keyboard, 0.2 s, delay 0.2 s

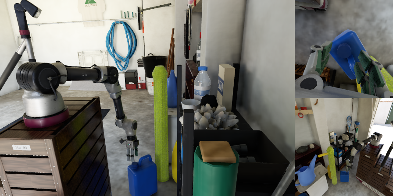R -145 844 1231, -1 100 -1, 30 1 96, 64. Camera 1208, -1 31 95, 100 5 0

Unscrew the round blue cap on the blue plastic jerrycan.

> a1 f11 w2 x8
